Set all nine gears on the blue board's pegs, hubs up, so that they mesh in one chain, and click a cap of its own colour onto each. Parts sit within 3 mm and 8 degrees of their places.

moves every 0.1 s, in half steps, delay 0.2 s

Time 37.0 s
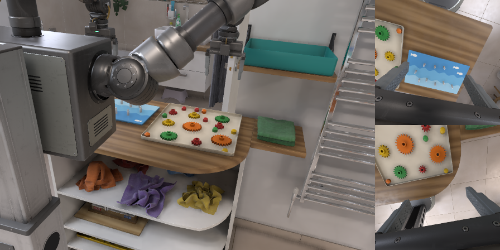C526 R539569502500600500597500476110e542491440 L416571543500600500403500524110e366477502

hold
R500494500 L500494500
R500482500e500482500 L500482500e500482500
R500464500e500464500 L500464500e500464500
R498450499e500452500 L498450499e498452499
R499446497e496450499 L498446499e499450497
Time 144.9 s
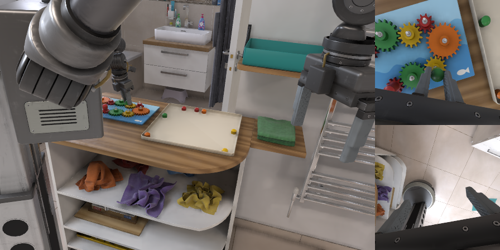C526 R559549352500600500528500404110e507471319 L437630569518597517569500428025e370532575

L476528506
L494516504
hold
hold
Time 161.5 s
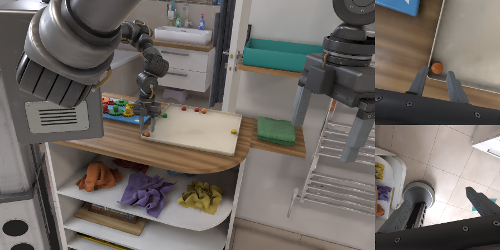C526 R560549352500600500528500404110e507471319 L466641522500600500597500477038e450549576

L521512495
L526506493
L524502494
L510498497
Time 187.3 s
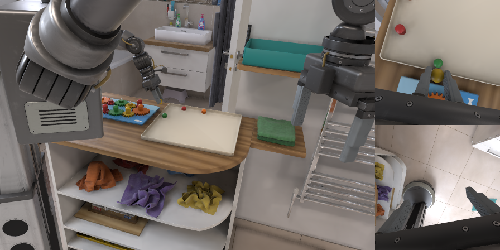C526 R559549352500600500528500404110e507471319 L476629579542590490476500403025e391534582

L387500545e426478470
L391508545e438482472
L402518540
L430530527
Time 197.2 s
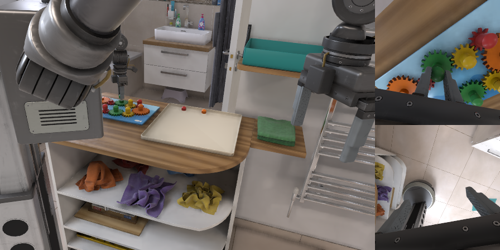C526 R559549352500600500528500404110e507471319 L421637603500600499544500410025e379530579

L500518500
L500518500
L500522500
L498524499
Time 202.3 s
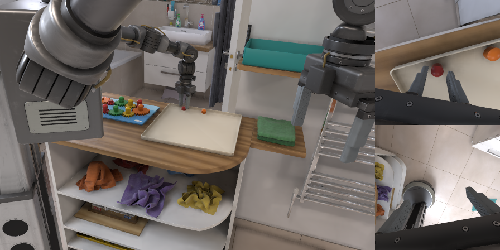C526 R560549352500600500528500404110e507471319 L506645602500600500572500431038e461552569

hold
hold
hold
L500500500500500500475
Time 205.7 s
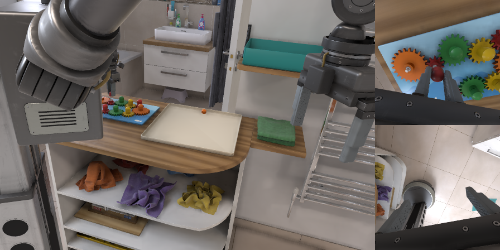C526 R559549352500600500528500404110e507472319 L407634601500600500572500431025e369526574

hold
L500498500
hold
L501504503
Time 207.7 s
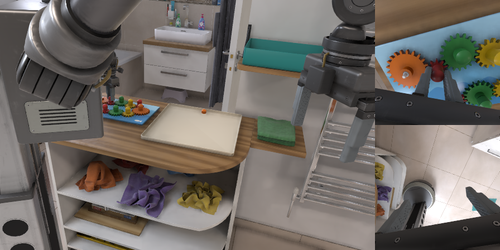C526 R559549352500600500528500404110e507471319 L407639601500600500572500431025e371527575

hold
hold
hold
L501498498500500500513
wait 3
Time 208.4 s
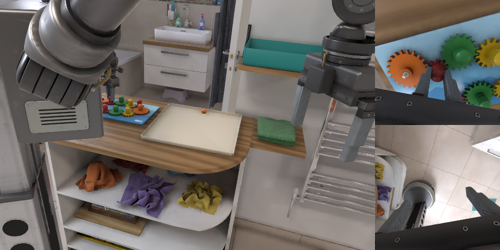C526 R559549352500600500528500404110e507471319 L407639601500600500572500431025e371527575

hold
L499486502
L502468501
L526456499501498498500
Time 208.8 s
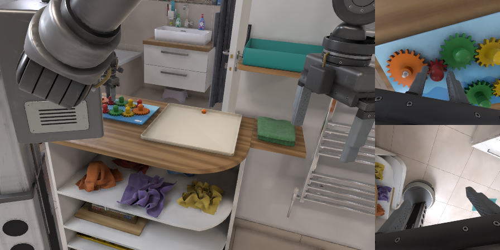C526 R559549352500600500528500404110e507471319 L407639601500600500572500431038e371527575

L559454497503494497500
L593466497507490494500
L610482497507488494500
L621494496509486493500
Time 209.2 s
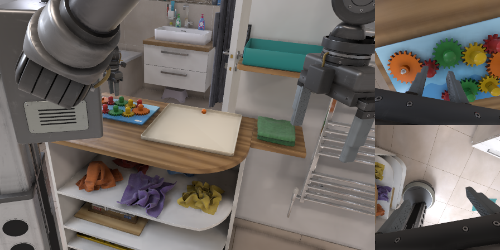C526 R559549352500600500528500404110e507471319 L414631601502600502574500433038e370525575

L621500496509486493500
L617502495509486493500
L617502495509486493500
L617502497509486493500
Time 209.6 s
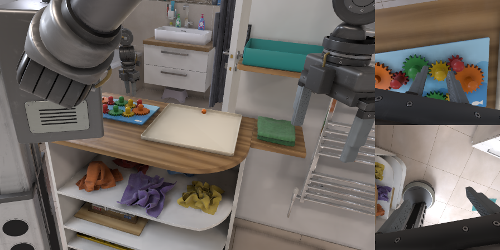C526 R560549352500600500528500404110e507471319 L438630600506599508580500440038e381529579

L621504496511488493500
L618506497510488495500
L619506496511486493500e603524509
L615506496511486493500
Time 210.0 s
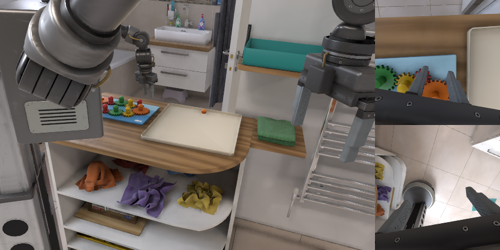C526 R559549352500600500528500404110e507471319 L461630600510598515585500447038e397535584

L617504497511488493500
L617508495510488495500
L617510495510486495500
L617510497512486496500
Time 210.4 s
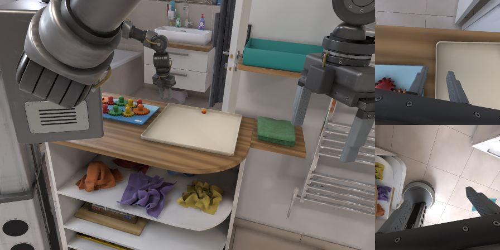C526 R559549352500600500528500404110e507471319 L484631599512597523589500455038e418540585

L617508497513486494500
L619508496513486494500
L617508497510486495500e619514451
L612514497510488495500
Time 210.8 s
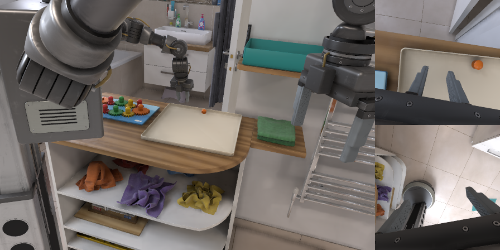C526 R560549352500600500528500404110e507471319 L507634598512594531593500464038e440545580

L606518497512488496500
L580524498512488496500
L549526499510490497500
L518520503507494498500
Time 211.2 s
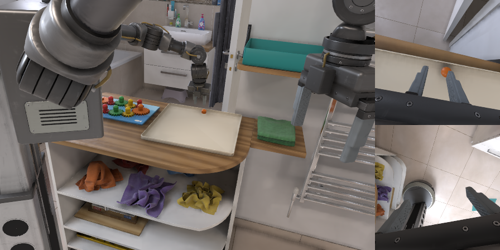C526 R560549352500600500528500404110e507471319 L529637598511591539596500473038e463549569

hold
L499500502
hold
hold
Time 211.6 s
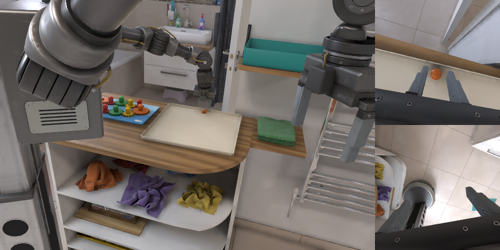C526 R560549352500600500528500404110e507471319 L534640598510590543597500477038e471552562

L500514500
L500528500
L500538500
L500536500
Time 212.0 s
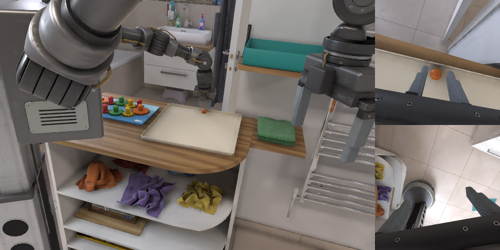C526 R560549352500600500528500404110e507471319 L534641598511590543597500476038e471552562

L500524500
hold
hold
hold
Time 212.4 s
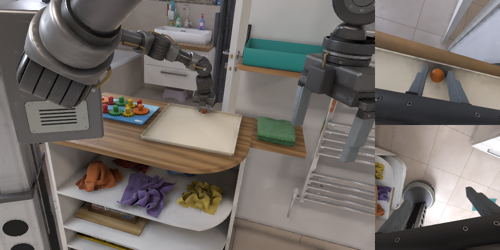C526 R560549352500600500528500404110e507471319 L534647598511590543597500477038e472557560

hold
L500498500500500500474
hold
hold
hold
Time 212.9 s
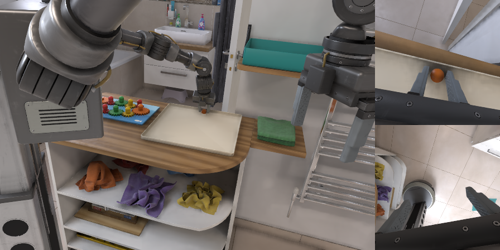C526 R560549352500600500528500404110e507471319 L534647598511590543597500476027e472557560

L500498500
L500482500
L496464500
L473442503500498500500
L445432505500496500500
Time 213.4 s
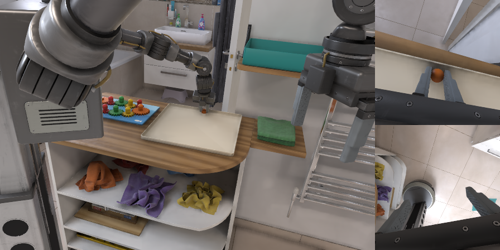C526 R560549352500600500528500404110e507471319 L534646598511590543597500476024e472556560

L414442508498494499500
L390464510497494501500
L376482511499494502500
L374490510499494502500
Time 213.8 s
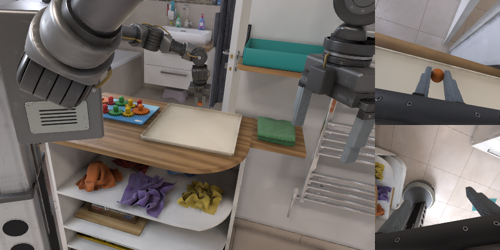C526 R560549352500600500528500404110e507471319 L525634598510590543598499478024e461549570

L376492511500494500500e393480541
L374492510499492502500e392474536
L374492510
L374492510499494502500
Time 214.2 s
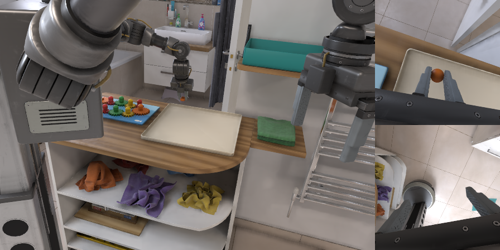C526 R560549352500600500528500404110e507471319 L501631601508590544598500482024e440545580

L374494510500494500500
L374496510500492500500
L374496510498492499500
L376496511498494499500
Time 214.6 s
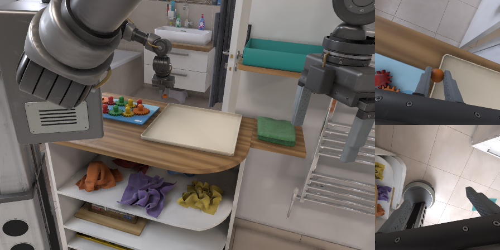C526 R559549352500600500528500404110e507471319 L476630603506590544599500486024e419541584

L377496509500494500500
L376496511499494502500
L376496511499494502500
L379498510500494500500
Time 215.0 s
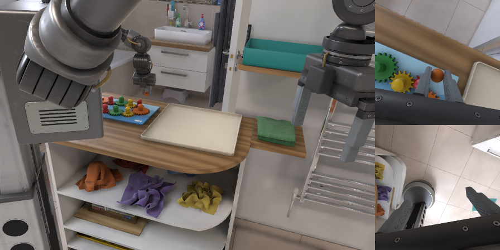C526 R559549352500600500528500404110e507471319 L452629605505590544600499491024e396536584

L377500509500494500500e403458463
L377500509500494500500e405464458
L379500510500494500500
L377502509500494500500
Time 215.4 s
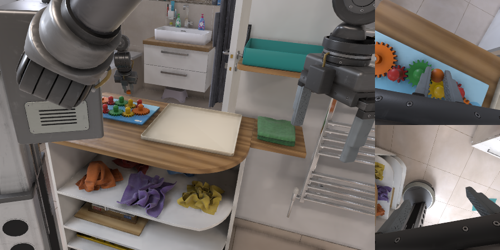C526 R560549352500600500528500404110e507471319 L427629607502590544600500495024e377527578

L381506511500494500500
L392516509500494500500e445478460
L423526507500494500500
L460532504
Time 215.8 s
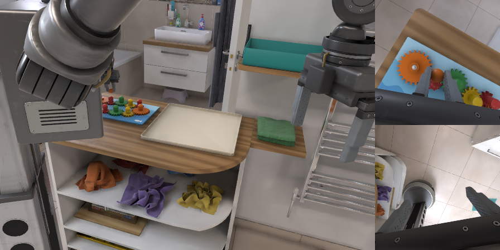C526 R559549352500600500528500404110e507471319 L403629609500590544600500499024e361520569

L487524501500498500500
hold
hold
hold
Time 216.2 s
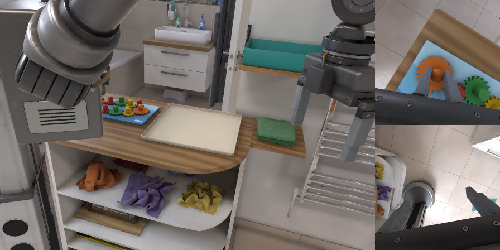C526 R559549352500600500528500404110e507471318 L393635610499590544600500502024e358521567

hold
hold
L500504500
L500510500
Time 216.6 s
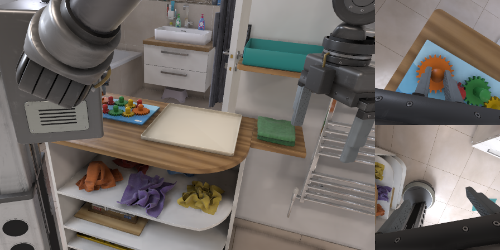C526 R559549352500600500528500404110e507471319 L393635610499590544600500502024e358521567

L500514500
L500516500
L500518500
L500520500
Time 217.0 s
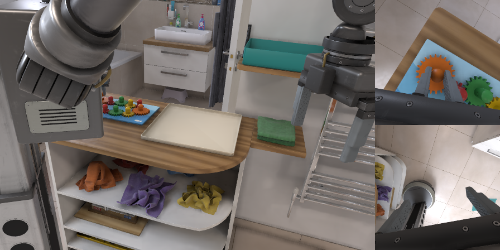C526 R560549352500600500528500404110e507471319 L393636610499590544600500502024e358521567

L500518500
L500522500
hold
hold
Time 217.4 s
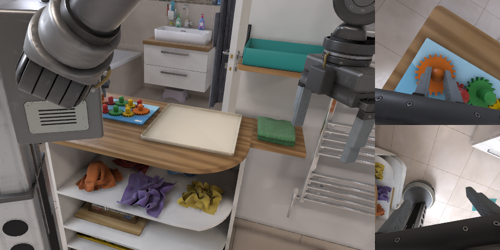C526 R560549352500600500528500404110e507471319 L393638610499589545600500503025e360522568

L500516500
L500508500
L500502500
L500498500
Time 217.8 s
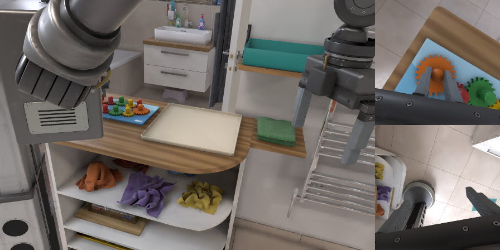C526 R560550351500600500528500404110e507471318 L393638610499589546600500503024e360523568

hold
hold
L500498500500500500520
hold
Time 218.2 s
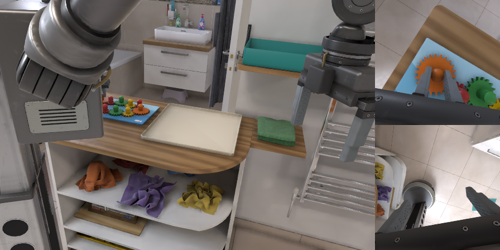C526 R559549352500600500528500404110e507471319 L393638610499590544600500502024e359522568

hold
hold
L500498500
L500486500
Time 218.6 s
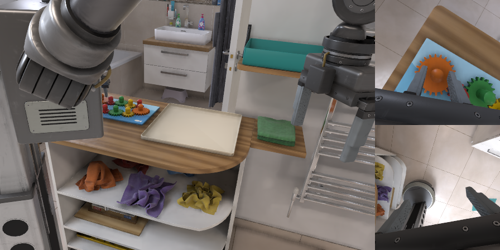C526 R559549352500600500528500404110e507471319 L393638610499590544600500502045e359522568

L500470500e480488484
L499446497e469474474
L503424497498500499500e470466472
L514412490489500500500e482458478
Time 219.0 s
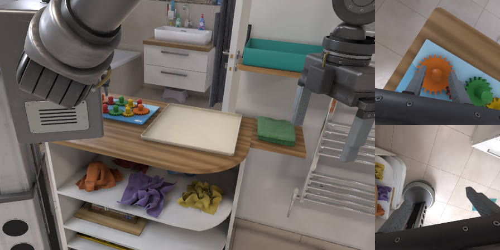C526 R560549352500600500528500404110e507471319 L393635610499590544600500502044e358521567

L533412485479500499500
L557428474470500500500
L575446466464500499500
L586464460460500500500
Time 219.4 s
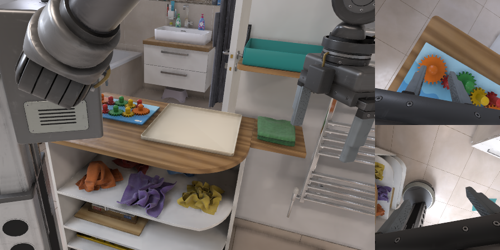C526 R559549352500600500528500404110e507471319 L395619608500592538600499502044e354513562

L583474461460500500500
L566482467463500501500
L543488476470500500500
L522494487481500499500
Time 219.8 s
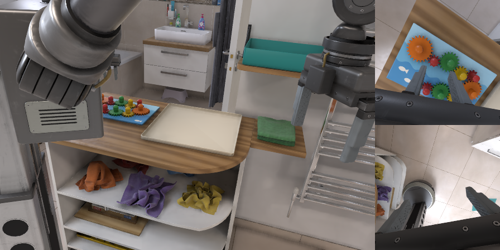C526 R560549352500600500528500404110e507471319 L410610601500599514600500502044e362512568

hold
hold
hold
hold
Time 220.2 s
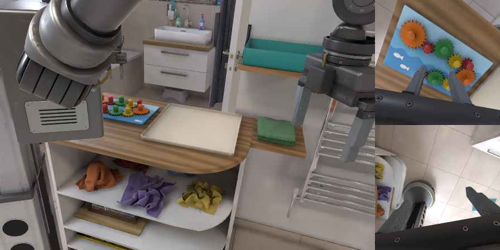C526 R560549352500600500528500404110e507471319 L416609598500600500600500502044e367514572

hold
hold
hold
hold
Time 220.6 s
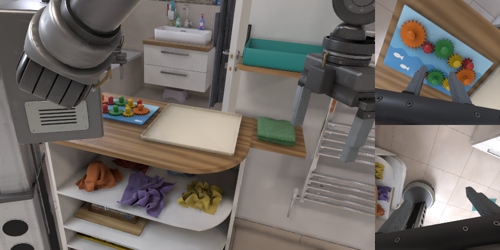C526 R560549352500600500528500404110e507471319 L416609598500600500600500502044e367514572

hold
hold
hold
hold
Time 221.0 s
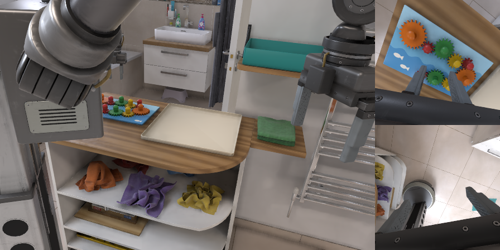C526 R559549352500600500528500404110e507471319 L416609598500600500600500502044e367514572

done
